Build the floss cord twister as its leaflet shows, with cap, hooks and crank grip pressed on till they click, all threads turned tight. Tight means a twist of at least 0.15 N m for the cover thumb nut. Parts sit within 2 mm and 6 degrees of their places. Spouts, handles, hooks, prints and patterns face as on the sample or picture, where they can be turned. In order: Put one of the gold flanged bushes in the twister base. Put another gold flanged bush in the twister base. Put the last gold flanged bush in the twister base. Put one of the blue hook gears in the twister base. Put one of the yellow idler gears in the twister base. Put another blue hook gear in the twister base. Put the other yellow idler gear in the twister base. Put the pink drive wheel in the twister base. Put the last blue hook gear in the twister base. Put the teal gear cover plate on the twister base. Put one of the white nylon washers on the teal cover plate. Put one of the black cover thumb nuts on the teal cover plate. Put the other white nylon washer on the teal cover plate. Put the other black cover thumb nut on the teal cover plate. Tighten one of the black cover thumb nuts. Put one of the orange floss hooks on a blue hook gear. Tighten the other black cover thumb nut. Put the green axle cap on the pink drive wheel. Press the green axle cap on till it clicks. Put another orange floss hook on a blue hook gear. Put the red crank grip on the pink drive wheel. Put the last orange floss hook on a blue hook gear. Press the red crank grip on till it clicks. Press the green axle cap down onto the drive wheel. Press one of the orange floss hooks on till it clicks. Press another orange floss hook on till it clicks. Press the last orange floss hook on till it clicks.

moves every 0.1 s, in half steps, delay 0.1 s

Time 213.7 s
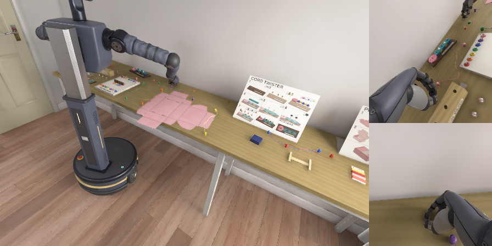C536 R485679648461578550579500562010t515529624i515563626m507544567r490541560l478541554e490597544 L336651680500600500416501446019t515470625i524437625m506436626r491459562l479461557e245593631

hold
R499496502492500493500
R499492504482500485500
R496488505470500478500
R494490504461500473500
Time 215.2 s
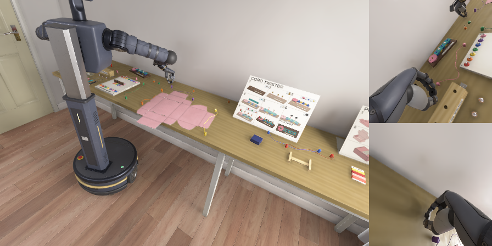C536 R484678649524592468579500561010t515529624i515563626m507544566r490541559l478541554e482603579 L336650680500600500416501446019t515470625i524437625m506436626r491459562l479461557e245593631

R495504507461500468500
R495506507460500470500
R496504505467500475500
R497502503475500480500
R498500499487500489500
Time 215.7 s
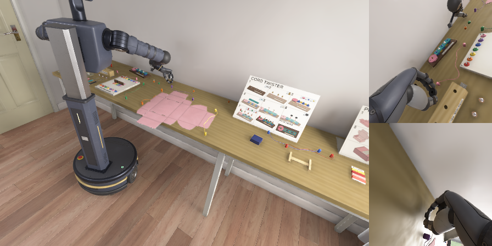C536 R483678649544569443579500561010t515529624i515563626m507544566r490541559l478541554e471608595 L336651680500600500416501446019t515470625i524437625m506436626r491459562l479461557e245593631

hold
hold
hold
R500508500
R500514500
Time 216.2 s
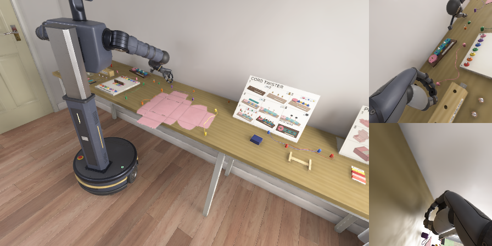C536 R483678649545567441579500561010t515529624i515563626m507544566r490541559l478541554e471609595 L336650680500600500416501446019t515470625i524437625m506436626r491459562l479461557e245593631

R500512500
R500508500
hold
R500502500
hold
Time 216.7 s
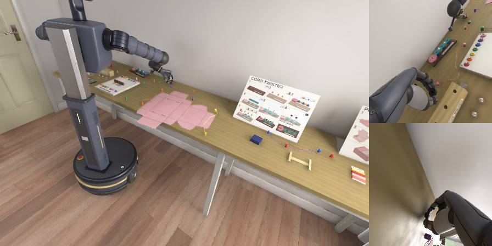C536 R483680649545567441579500561010t515529624i515563626m507544566r490541559l478541554e470610596 L336651680500600500416501446019t515470625i524437625m506436626r491459562l479461557e245593631

hold
Rt501506499i501494498r500501499
Rt500502500i500498500r500501500
Rt500499500i500501500r500499500
Rt500498500i500502500r500499500
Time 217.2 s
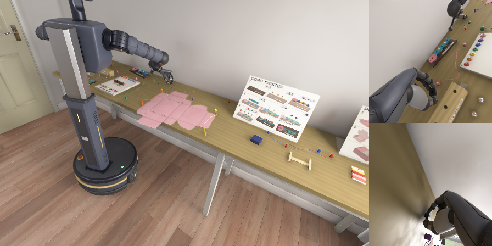C536 R483680649545567442579500561011t515528625i515564626m507544566r490541559l478541554e470610596 L336651680500600500416501446019t515470625i524437625m506436626r491459562l479461557e245593631

Rt500497500i500503500
Rt500496500i500504500
Rt500489500i500512500m500499503r500500502l500499502
Rt500491500m500500505l500499504
Ri500508499
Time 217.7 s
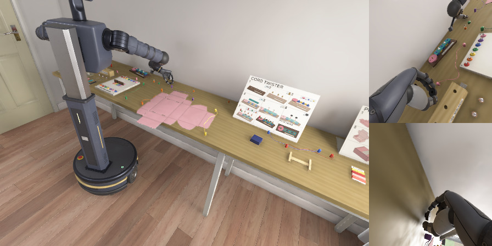C536 R483680649545567442579500561025t515519625i515574626m507543569r490540561l478540555e470610596 L336651680500600500416501446019t515470625i524437625m506436626r491459562l479461557e245593631

Rm499500505r500500502l501499504
Rr500500502
hold
Rr500500502l500500501
Rr500500502
R500498500
R501494498507500505500r500500502
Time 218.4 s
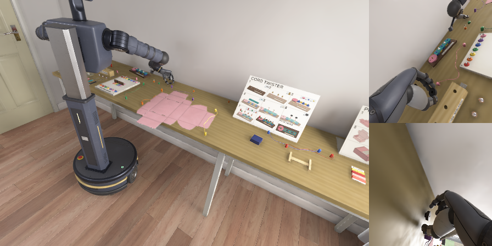C536 R483680649545567442579500561029t515516625i515577625m506543574r491540564l479539559e470610596 L336651680500600500416501446019t515470625i524437625m506436626r491459562l479461557e245593631

R501488496517500513500
R504482495525500520500e541474458
R504478495531500524500
R505476493534500528500
R505476493536500528500
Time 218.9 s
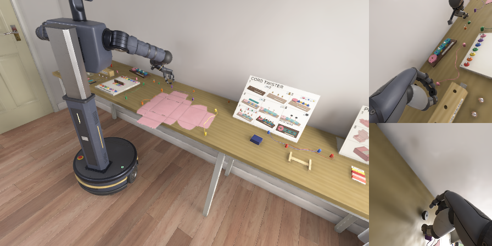C536 R484677649534584457579500561029t515516625i515577625m506543574r491540566l479539560e480604584 L337651680500600500416501446019t515470625i524437625m506436626r491459562l479461557e245593631

R505478493534500528500
R505482493535500526500
R505490493535500526500
R505494493534500528500
R505498493530500524500
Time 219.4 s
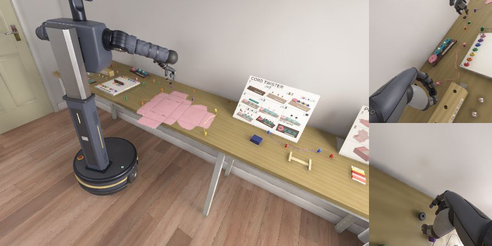C536 R484673648511599487579500562029t515516625i515577625m506543574r491540566l479539560e488598566 L336650680500600500416501446019t515470625i524437625m506436626r491459562l479461557e245593631

R504500495522500517500
R503500499512500509500
hold
hold
hold
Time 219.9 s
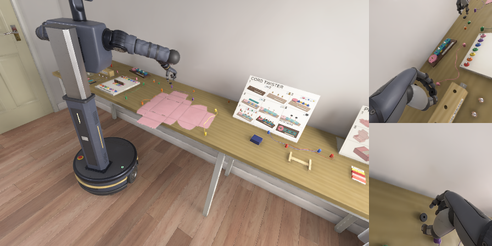C536 R484673648500600500579500562029t515516625i515577625m506543574r491540566l479539560e490596561 L336651680500600500416501446019t515470625i524437625m506436626r491459562l479461557e245593631

hold
Rt500497500i501504501m500500505
Rt500489501i503513502m499505523
Rt500479500i505521501m499528544
Rt500475498i505520499m500552545
Rt501481497i503516497m501553528
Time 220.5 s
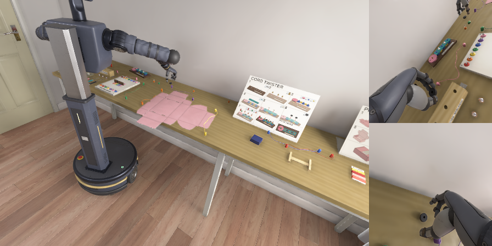C536 R484673648500600500579500562069t515498625i520597627m505566617r491540566l479539560e490596561 L336651680500600500416501446019t515470625i524437625m506436626r491459562l479461557e245593631

Ri504508498m501539509
Rm501519500
hold
hold
hold
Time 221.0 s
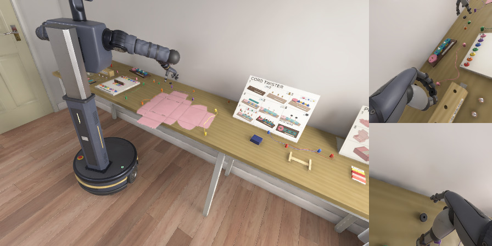C536 R484673648500600500579500562096t515488623i524605624m506606625r491540566l479539560e490596561 L336651680500600500416501446019t515470625i524437625m506436626r491459562l479461557e245593631

hold
Rt500502501i500499500m500498500
Rt500515502i500491501m500490500
Rt500518502i500487501m500487501
Ri500487500m500487500
Rt499510500i500489500m500488500
Rt499511500i500489500m500488500
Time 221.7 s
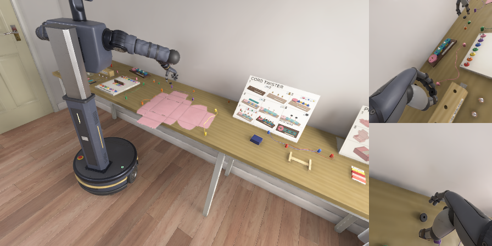C536 R484673648500600500579500562069t515506625i523590625m506590625r491540566l479539560e490596561 L336651680500600500416501446019t515470625i524437625m506436626r491459562l479461557e245593631

Rt500513499i500488500m500488500
Rt500511500i500488500m500488500
Rt500501500i500499500m500498500
Rt501510499i500495500m500494499r499500498l500500498
Rt500499500i500499500m500499500r499500500l501500500
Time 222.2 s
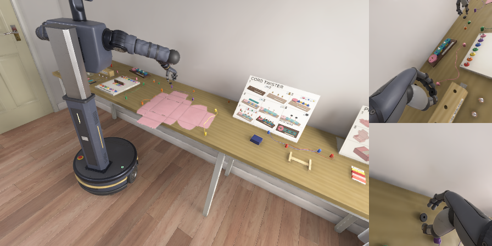C536 R484673648500600500579500562046t515518625i524578626m506578625r490540566l479539559e490596561 L336651680500600500416501446019t515470625i524437625m506436626r491459562l479461557e245593631

Rt501510498i500492499m500493499r500500499l500500499
Rt500499500i500497500m500498500r500500501l500500501
Rt500508498i500496499m500496499r500501500l500501500
Rt499497501i500501501m500500501r500500501l500500501
hold
Ri500501500
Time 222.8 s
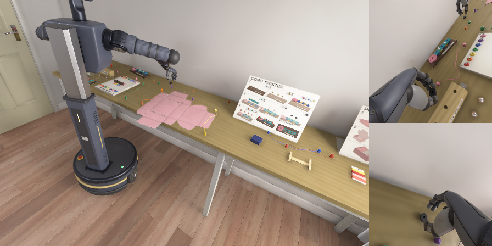C536 R484673648500600500579500562035t515523624i524573626m506573625r490540566l478539560e490596561 L336651680500600500416501446019t515470625i524437625m506436626r491459562l479461557e245593631

hold
R498498499500492500500t500499500
R498496499500482500500
R499500497500478500500
R497506497500478500500
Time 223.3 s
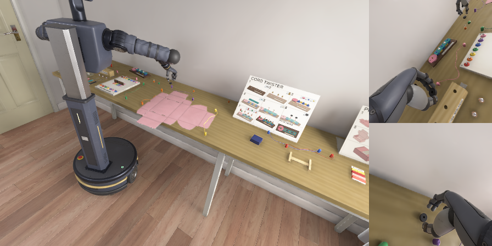C536 R484673648500600500572500569037t515521624i524573625m506573626r490540566l478539560e490595559 L336651680500600500416501446019t515470625i524437625m506436626r491459562l479461557e245593631

R499506497500484500500
hold
hold
R498502499
R498512499
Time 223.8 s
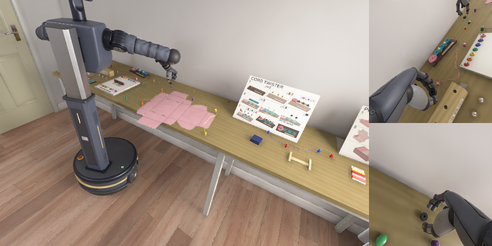C536 R484673648500600500567500574037t515521624i524573625m506573626r490540566l478539560e490594558 L336651680500600500416501446019t515470625i524437625m506436626r491459562l479461557e245593631

R498522499499500502500
R500528500
R500526500
R500516500
hold
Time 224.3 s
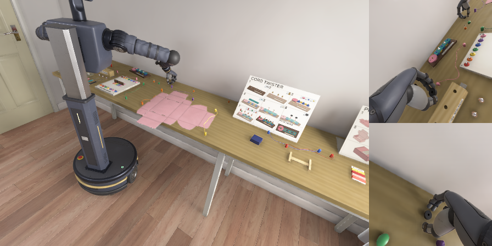C536 R484679648499600499567501574037t515521624i524573625m506573626r490540566l478539560e490597559 L337651680500600500416501446019t515470625i524437625m506436626r491459562l479461557e245593631

hold
hold
Rt500509500i500493501m500491500
Rt500512500i500489501m500487500
Rt500511500i500488500
Rt500505500
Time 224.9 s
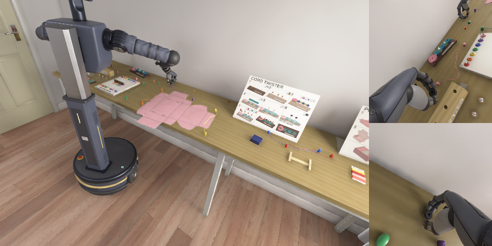C536 R484679648499600500567501574019t515529625i524564626m506563626r490540566l478539560e490597559 L336651680500600500416501446019t515470625i524437625m506436626r491459562l479461557e245593631

Rt501501499i500498499m500498499
Rt501506498i499497499m500498498r500500498l501501498
R500496500t501507498i499498499r500500497
R500488500t501508498i500496499m500497499l501500497e502490501
R495474502500496500500i500496499r500500497l500500498e505480498
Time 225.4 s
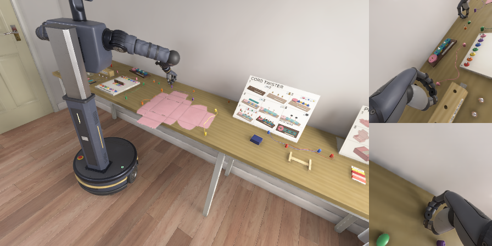C536 R484678648500600500567501574018t515529624i524563626m506562625r490540564l479540558e490596559 L337650680500600500416501446019t515470625i524437625m506436626r491459562l479461557e245593631

R486460508500488500500t500505499r500500497l500500498
R463452520500476500500i499497499l500501498
R435448536500464500500r500501498
R411452550500458500500t501506499
R401460555500458500500
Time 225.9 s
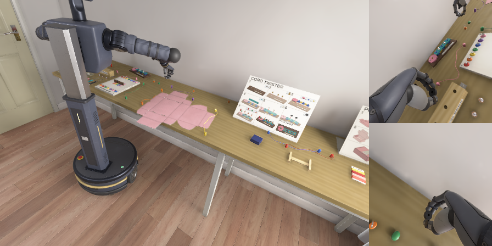C536 R471666655500600500547500588018t514529624i524563625m506562626r490541560l479540555e490593562 L337650680500600500416501446019t515470625i524437625m506436626r491459562l479461557e245593631

R396466557500460500500
R396470557502460501500
R395474559502460501500e479508569
R395478559500460500500
R395480559500458500500
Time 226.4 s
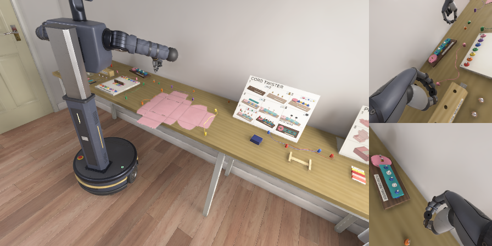C536 R443659670500600500511500599018t515529625i524563625m506562626r490541560l479540555e485597579 L337650680500600500416501446019t515470625i524437625m506436626r491459562l479461557e245593631

R396486557499458502500
R401494555501458503500
R408506551502458501500
R430514538502464501500e464504551
R463520520502476501500t501507498
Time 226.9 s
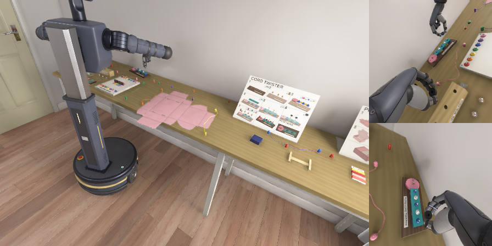C536 R418659684500600500474500597018t515529625i524563625m506562626r490541560l479540555e474599597 L336650680500600500416501446019t515470625i524437625m506436626r491459562l479461557e245593631

R486516508502488501500i500496499l500500499
Rr500501499
hold
R503500499500500500500
hold
